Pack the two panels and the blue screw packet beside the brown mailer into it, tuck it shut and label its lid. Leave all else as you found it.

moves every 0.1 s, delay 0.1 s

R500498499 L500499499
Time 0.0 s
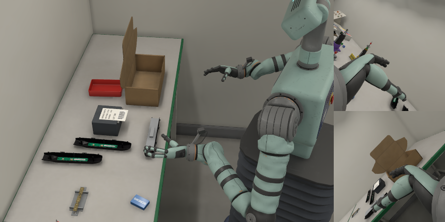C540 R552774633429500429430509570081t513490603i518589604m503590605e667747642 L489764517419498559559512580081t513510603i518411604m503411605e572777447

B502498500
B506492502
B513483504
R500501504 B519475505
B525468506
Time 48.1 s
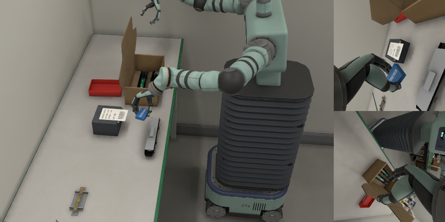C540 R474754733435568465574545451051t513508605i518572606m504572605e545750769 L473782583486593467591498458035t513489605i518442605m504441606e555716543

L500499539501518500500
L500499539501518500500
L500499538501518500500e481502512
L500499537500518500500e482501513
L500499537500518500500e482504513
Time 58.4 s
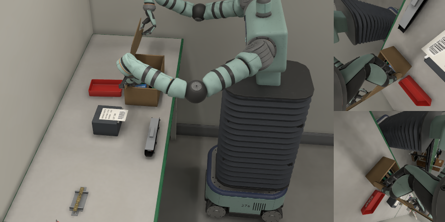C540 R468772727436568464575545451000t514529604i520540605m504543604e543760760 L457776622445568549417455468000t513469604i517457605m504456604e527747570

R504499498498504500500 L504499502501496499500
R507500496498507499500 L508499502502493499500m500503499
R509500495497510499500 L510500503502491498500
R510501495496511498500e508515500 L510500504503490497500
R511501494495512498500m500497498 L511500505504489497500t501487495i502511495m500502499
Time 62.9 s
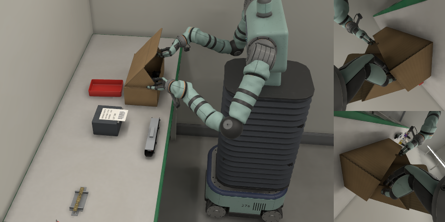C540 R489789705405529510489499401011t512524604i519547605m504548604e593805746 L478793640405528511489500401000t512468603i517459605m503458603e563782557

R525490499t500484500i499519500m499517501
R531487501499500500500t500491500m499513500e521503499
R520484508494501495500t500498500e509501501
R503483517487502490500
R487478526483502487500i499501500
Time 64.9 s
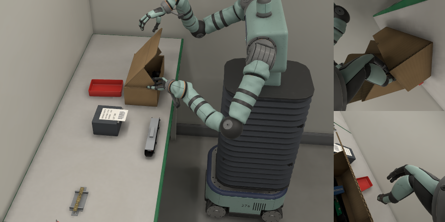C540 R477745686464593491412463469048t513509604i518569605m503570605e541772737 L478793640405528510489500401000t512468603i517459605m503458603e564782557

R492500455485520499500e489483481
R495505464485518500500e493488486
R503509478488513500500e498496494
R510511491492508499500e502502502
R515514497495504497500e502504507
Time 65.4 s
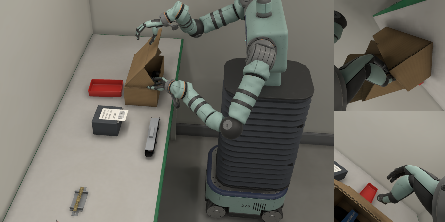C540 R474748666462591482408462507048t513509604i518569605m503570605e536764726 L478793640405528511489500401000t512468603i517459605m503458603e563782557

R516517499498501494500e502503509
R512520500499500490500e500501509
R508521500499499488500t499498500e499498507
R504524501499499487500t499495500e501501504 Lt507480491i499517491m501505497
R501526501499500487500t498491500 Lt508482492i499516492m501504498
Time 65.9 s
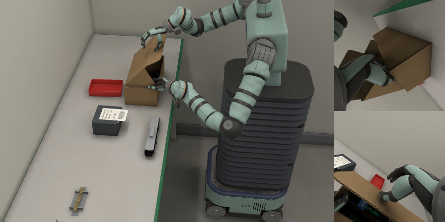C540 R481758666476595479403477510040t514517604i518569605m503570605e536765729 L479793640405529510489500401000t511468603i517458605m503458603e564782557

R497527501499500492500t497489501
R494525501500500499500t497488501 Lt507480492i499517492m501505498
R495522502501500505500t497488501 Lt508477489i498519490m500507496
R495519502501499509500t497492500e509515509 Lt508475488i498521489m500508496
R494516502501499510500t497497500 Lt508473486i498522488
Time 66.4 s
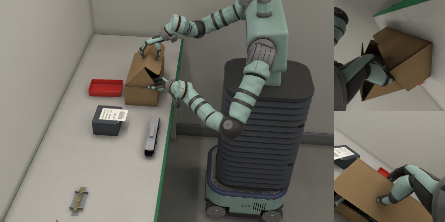C540 R479770666481596478402483511053t513504605i518569605m503570605e539769731 L478793640405529510489500401000t512468604i518458605m503458603e563782557

R493514502501500509500t499508500i500495500m500498500
R492514502t500511500 Lm502507496
R491513502500500500500t501511500i500496500
R494509502t500507500i500496500m500497500
Rt500504500m500496500
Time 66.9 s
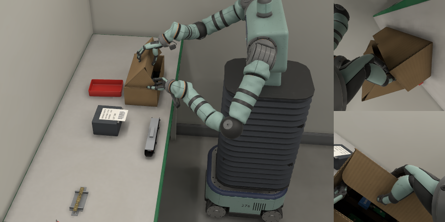C540 R474777666473594479404474510049t513508604i518568605m503570605e541772734 L478793640405529510489500401000t512468604i517459605m504458603e563782557

R499503501m500497500 Lm500508495
Rm500498500
hold
Lt506479491i498516492m498507496
R499502501500500499500t499502500i500498500 L500499500t502493498i499506498m499503499
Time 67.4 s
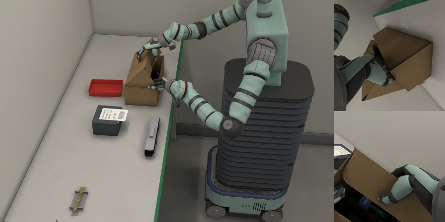C540 R474777666473594479404474510048t513508604i518568605m504570605e541772734 L478793640405528510489500401000t512468604i518459605m507458603e563782557

R498501501499500497500t499501500m500499500 L500498500500500499500t500501500i500499500m500499500
R497500501t499500500i499499500 L500497500499500498500t500501500m501499500
R498500501500500498500i499500500 Lt500502500i500498500m500498500
R499500500i500499500 L500497501500500499500i500496500m500497500
R500500501500500499500t500505500i500497500m500498500 L501496501500500498500t500504500i500489501m500493501
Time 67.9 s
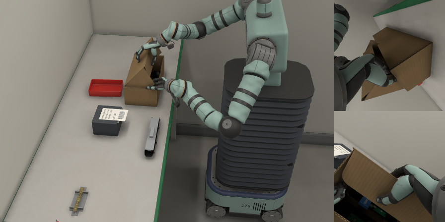C540 R473777666476595478403478511051t513505604i517568605m504570605e540771733 L478792640405531510489500401002t512472604i517458605m506456603e562781557

R500500501t500507500 L505495501t500509500i500481500m500489502
L511494500t500509500i500484500m499491502
R501500501500500501500i500497500 L521490497t500504500i500493499m499494501
R502501501500500502500 L529487494t500499500m498497500
R503503500501499503500t500505500 L528487486
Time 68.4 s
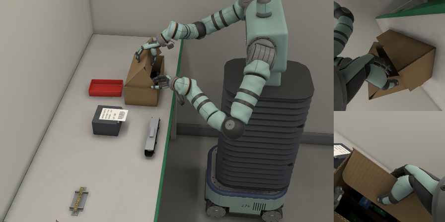C540 R473777667476595478403478511049t513506604i518568605m504569605e540771733 L485789639406532510489500401024t512480604i517442606m505445605e565780554

R504504500501499505500t500503500i500498500m500499500 L522488476
R505507500501500508500t500502500i500499500 L512488465
R507510500501500510500 L502490458499500500500m499500500
R508511500501500512500 L492495461494502499500
R508512500501500513500i500498500m500498500 L486501468488504499500
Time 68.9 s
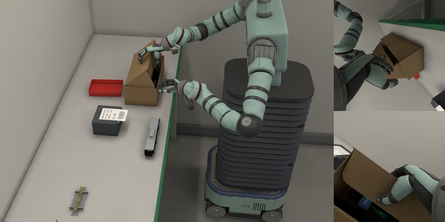C540 R476780666463591480407464510051t513506604i518568605m504570605e543775736 L492784622406533510488498401022t512478604i517443605m504443605e576766540

R507513501501500513500t500505501i500496500m500497500 L485504480487503499500
R506513501502500513500t501506501 L489504490489503499500
R506514500502500513500e507506508 L492504494491503499500
R506513500501499513500 L493503495492502499500
R504508501501499508500 L496501497495501500500
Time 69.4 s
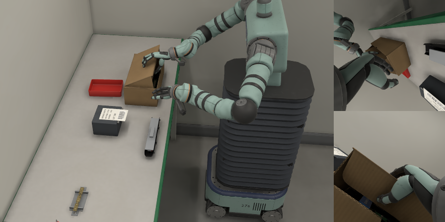C540 R479786666442579483419442509049t513506605i518568605m504569605e548781740 L485786613407536509482479404022t512478604i517443605m503443605e569743536

hold
R500501500t500505500
hold
hold
hold
R500500501500500500500
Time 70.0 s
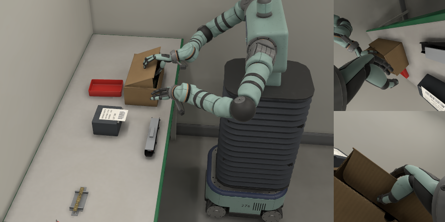C540 R479788666438577483422438508049t513507605i518568605m504570605e550782741 L484787612407536509481476405022t512478604i517443605m503444605e567741536

L501499502
hold
hold
hold
R500496500499500488500t500502500i500498500m500498500 L495502498492503500500t500506500i500494500m500494500
R500493500497501477500t499500500i500499500m500499500 L488505494484506499500t500509500i500491500m500491500e478475507
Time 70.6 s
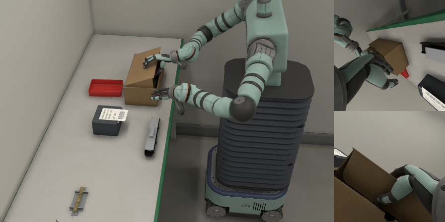C540 R479788666440578483420440509050t513507605i518568605m504570605e550782741 L484787612407537509481474405022t512478604i517443605m503443605e567741536

R502493500497500476500t500499500i500501500m500501500 L483506489477509500500e476473509
R504496499498500479500t501500500i500502500m500501500 L483507487471511501500e476480511
R505499499498500484500t501501500i500502500m500501500 L484506487468513502500i500499500e479491511
R506501499499500489500t500501500i500502500 L485505488468514503500e481497510
R507503499499500492500t500494500i500511500m500505500 L487505488468514504500
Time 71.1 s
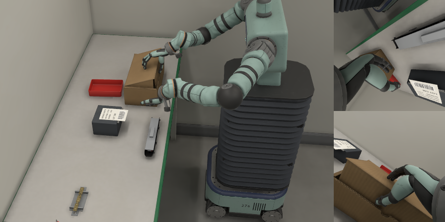C540 R482786665472594479404474511060t513502605i518571605m504577605e547780735 L474791606408538509466432435040t512486604i517434605m503435605e555731541

R507506500499500493500t499494500i500512499m500505500e501501498 L487507487468513505500
R506507500499500494500t500497500i500508500 L485509486469513506500
R505510500499500495500i500501500 L486512487471512506500
R504512500t500501500 L488513489476509505500
R502511501500500498500 L490511492483506503500
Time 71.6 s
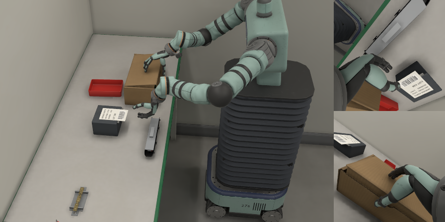C540 R485790665483596477402485511073t513498605i518582605m504585605e548781733 L466797598407535511464407492040t512487604i517434605m503435605e547732546

R501511501m500497501 L495506496491503501500
R501510500m499496501
R502507501
Rm499494502
Rm499492502
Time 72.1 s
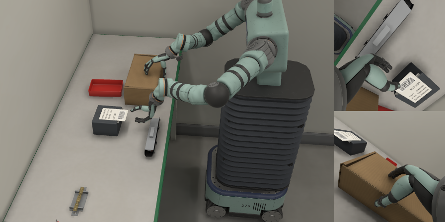C540 R486794665483596478402485511073t513498605i518581606m504587604e549783733 L465800596407534511466406504040t512487604i517434605m503435605e544734548

Rm498491502 L499499501
Rm498490502
Rm498489503
R499500501499499498500t500504500i500496500m499492502 L496499501t501495500i500505500m500505500
R499490502500498498500m499493501 L488499502
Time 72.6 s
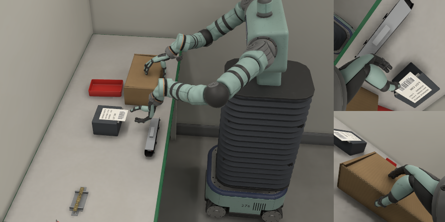C540 R485793665482596478402484511072t513498605i518581606m504585605e549783733 L464800596407534511466406504039t512487604i517434605m503435605e544735548

R496484507500494500500t500504500i500496500m500495500 L484499503500500501500t500495500i500505500m500505500
R493482513500488503500t500504500i500496500m500496500 L484499504t500496500i500505500m500505500
R491485517500485505500i500496500m500495500 L486498504t500496500i500505500m500505500
R490489519500484505500t500504500i500496500 L488498503t500496500i500505500m500505500
R490491518500483506500i500496500m500495500 L491499502t500496500i500505500m500505500
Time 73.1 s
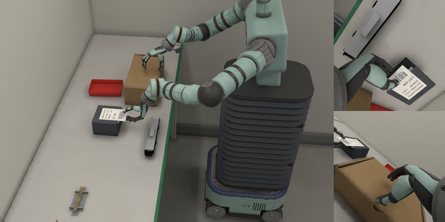C540 R481787670482595476402480492058t513504605i518574605m504576606e547779741 L455801598406534511466406504024t513480604i517443605m503443605e540737552

R490492518501483506500t500503500i500496500m500495500 Lt500496500i500505500m500505500
R490493518501483506500t500503500i500496500m500495500 L500499500t500496500i500505500m500505500
R490494518500483506500t500503500i500495500m500495500 Lt500496500i500505500m500505500
R490494518500483506500t500504500i500495500m500495500 Lt500496500i500505500m500505500
R490494519501483505500i500495500m500494500 Lt500496500i500505500m500505500
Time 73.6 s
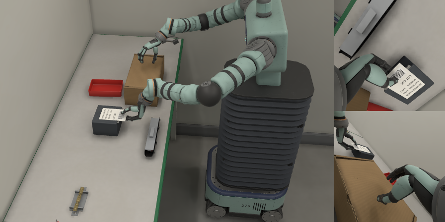C540 R475783680481594471413470461047t513509605i518567606m504568606e548772756 L453801598406534511467406504011t513474604i517450605m503451605e539737554

R489494519501483505500t500504500i500495500m500494500 Lt500495500i500505500m500505500
R489494518501483506500t500504500i500495500m500494500 Lt500495500i500506500m500505500
R490494518501483506500t500504500i500494500m500494500 Lt500495500
R490494518501483506500t500504500i500494500m500494500 Lt500495500
R490493517501484506500t500505500i500494500m500494500 Lt500498499i500502499
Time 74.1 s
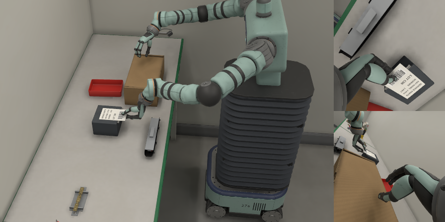C540 R468781690481592466433463435032t513514605i518559606m504559606e548764764 L453801598406534511467406504000t513469605i518457606m503457606e539737554

R490494516501484506500t500505500i500494500m500494500 Lt500494497i500505498m500503498
R492495514500486505500t500505500i500494500m500494500 Lt501490496i499507497m501504498
R494496511500489504500t500506500i500494500m500494500 Lt501489496m501504498
R497497507501493503500t499506500i500494500m500494500
Rt499506500i500494500m500494500
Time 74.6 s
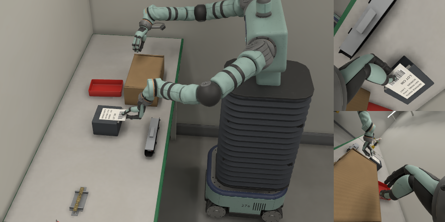C540 R463779697482591462455458421016t513522605i518550606m504550606e546762762 L453801598406534511467406504000t513467604i517458605m504458605e539737554

Rt500506499i500493499m500493499
R502498500t500506499i500494499
Rt500506500
hold
Rt500504500
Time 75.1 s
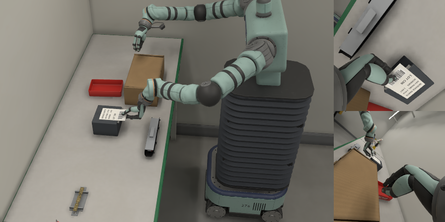C540 R463778697482591463456458420000t513530604i518542605m504542605e545761762 L453801598406534511467406504000t513467604i517458605m504458605e539737554

Rt500505500 L502498500
hold
Rt500505498i500497499m500499499
Rt501509497i499494498m500497499
Rt501507497
Rt501503499i499497499m500499500 L502497500
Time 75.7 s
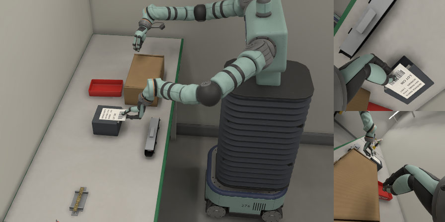C540 R463778697482591463456459420000t512535604i518542605m504541605e545761762 L453801598406534511467406504000t513467604i517458605m504458605e539737554

L502490500
Ri500497499 L502481500
L502472500
L502465500
L501460501500500499500
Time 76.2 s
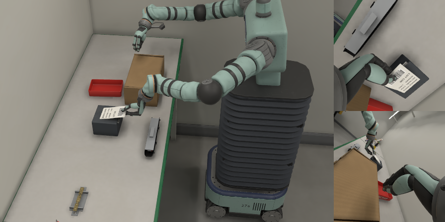C540 R463778697482591463456459420000t512534604i518542605m504541605e545761762 L453794598406534511467406504000t513467604i517458605m504458605e539734552

L501460506500500498500
L502469522500500494500
L505479539500500491500
L506485547500500490500
L507486549500500491500
